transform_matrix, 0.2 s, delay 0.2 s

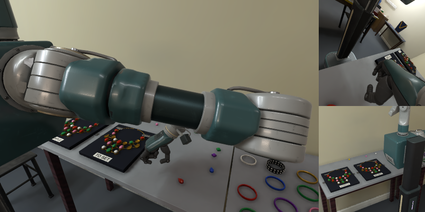R 319 -190 41, 0 3 -100, -53 85 2, 17, tips 18 25 107, 17 69 108, 6 43 74, -10 40 66, -22 39 59. Base. Camera -107 -435 491, 82 43 -39, 45 -89 -3
matrix: -0.850 -0.526 0.001 0.319 -0.526 0.850 0.030 -0.190 -0.016 0.025 -1.000 0.041; gripper: 0.017; thumb: 0.018 0.025 0.107; index: 0.017 0.069 0.108; middle: 0.006 0.043 0.074; ring: -0.010 0.040 0.066; little: -0.022 0.039 0.059
base: 0.000 0.000 0.000

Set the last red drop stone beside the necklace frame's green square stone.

matrix: -0.630 -0.777 -0.002 0.314 -0.777 0.630 0.004 -0.280 -0.002 0.004 -1.000 0.017; thumb: 0.017 0.025 0.107
